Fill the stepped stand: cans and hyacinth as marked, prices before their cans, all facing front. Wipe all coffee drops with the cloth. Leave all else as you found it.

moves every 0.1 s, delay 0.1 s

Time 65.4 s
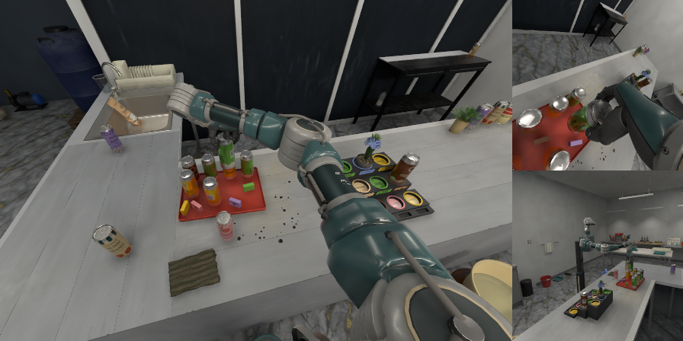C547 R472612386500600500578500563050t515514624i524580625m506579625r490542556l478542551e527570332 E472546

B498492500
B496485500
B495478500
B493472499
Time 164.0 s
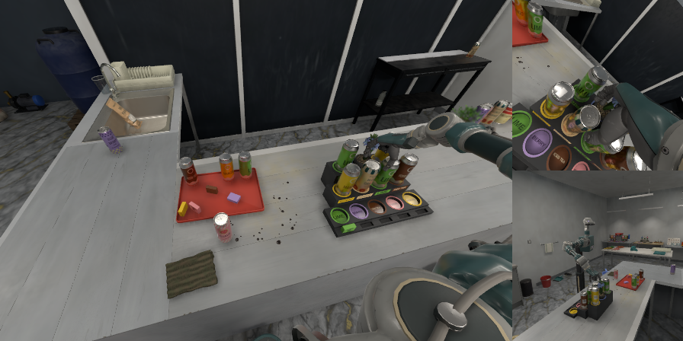C547 R609627381496600499455499589066t515506625i524587626m507587625r490541565l478539560e614555283 E472546

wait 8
R499500498
hold
hold
R498499498
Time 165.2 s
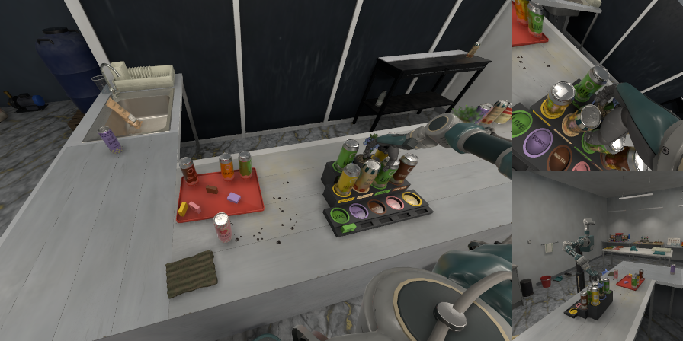C547 R609627381496600499455499589066t515506625i524587626m507587625r490541565l478539560e614555283 E472546

R498499498500500501500
hold
R499499499
Re501513499
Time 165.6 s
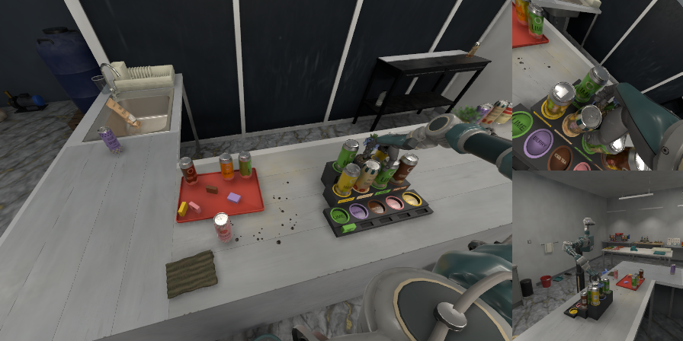C547 R609627381495600499455498589066t515506625i524587626m507587625r490541565l478539560e614555283 E472546

hold
hold
R498487498499500499500
R496474498t500501500i500499500m500499500
R487463499499498500500t500502500i499500500m500498500
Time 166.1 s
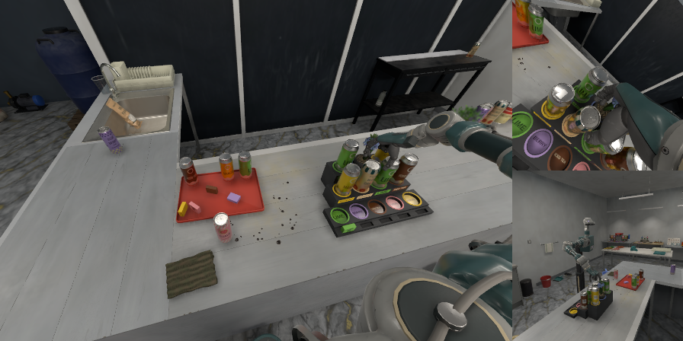C547 R608623381496600498455500589065t515506625i524587626m507587625r490541565l478539560e615555282 E472546

R476461499500495500500t501509500i499497500m500495500r500500498l501500498
R460470500500493500500t500499500i500501500m500499500r500499501l501500500
R450483501500493499500t500507499i500496499m500496499r499500500l500500499
R444496502500493500500t500497500i500500499m500502500r500500501l500500501
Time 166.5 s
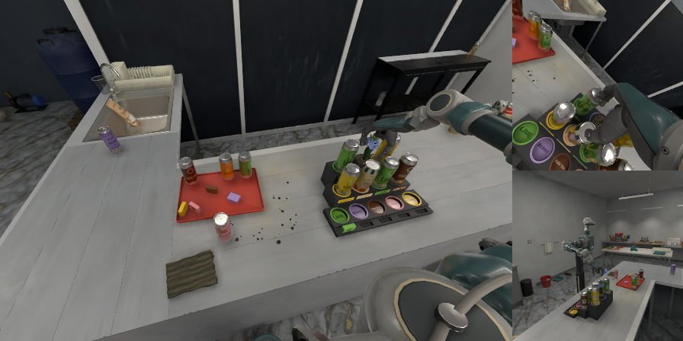C547 R594611381496600498447500585059t515511625i524585626m507584625r490540565l479539559e615554281 E472546

R443502502500493500500t500497500r500500501
R442504501500493500500i500502500
R442504501500492500500
R443503501501492500500
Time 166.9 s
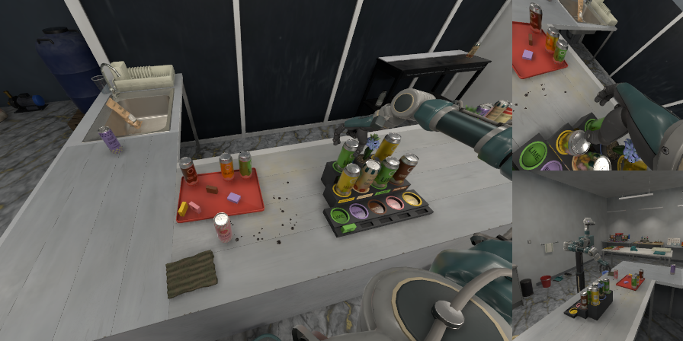C547 R571612382497600497439500579062t515508625i523586625m507586625r490540566l479539560e613555287 E472546

R443504501501493500500
R443504500500493500500
R443504500500493500500
R443503500500493500500
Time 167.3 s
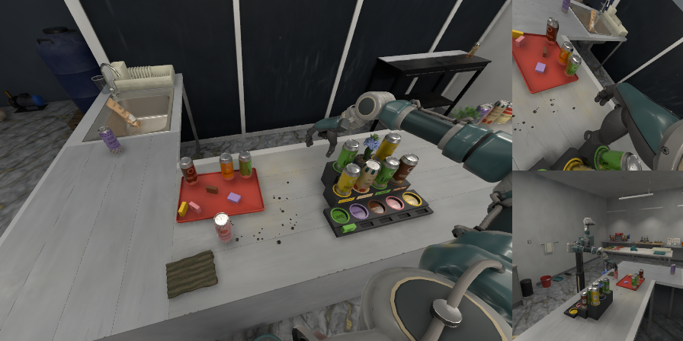C547 R548614382498600497431500572063t515508625i523586625m507586625r490540566l479539560e608559296 E472546

R443504500501493500500
R443503501501492500500
R444503501501492500500e476507529
R444503501501493500500
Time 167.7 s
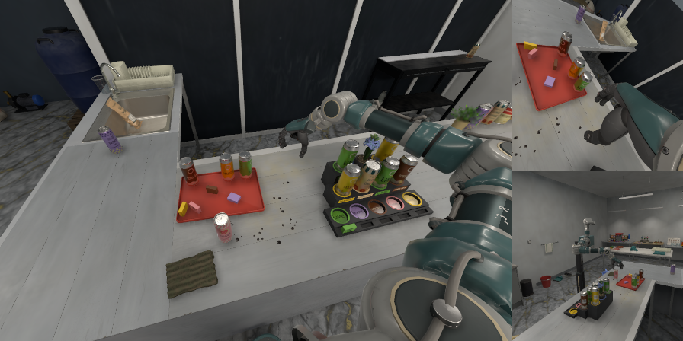C547 R528616383498600498424500566063t515508625i523586625m507586625r490540566l479539560e602562304 E472546

R444503500501493500500
R443504499500493500500
R443504500500493500500
R443504501501493500500
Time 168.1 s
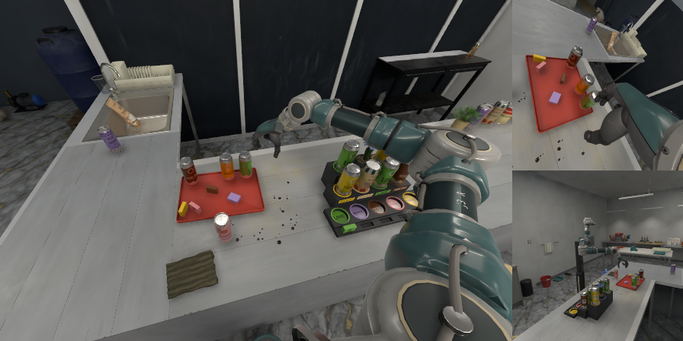C547 R503618383499600498418500557063t515508625i523586625m507586625r490540566l479539560e586566318 E472546

R444504501501493500500
R444504500501492500500
R444504499501492500500e457504521
R444504500501493500500
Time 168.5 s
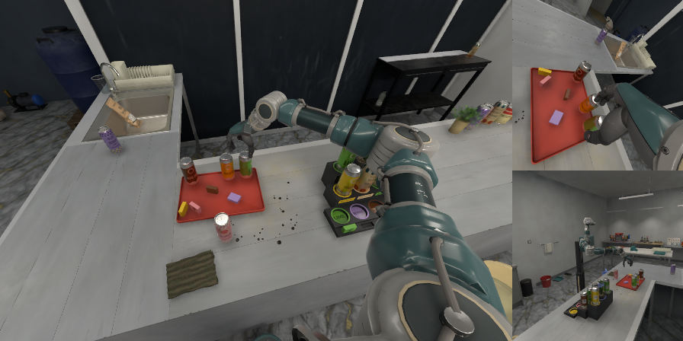C547 R480620383499600498412500547063t515508625i523586625m507586625r490540566l479539560e570569326 E472546

R444504500501493500500
R446511500500493500500
R450519500501493500500
R460532500501493500500
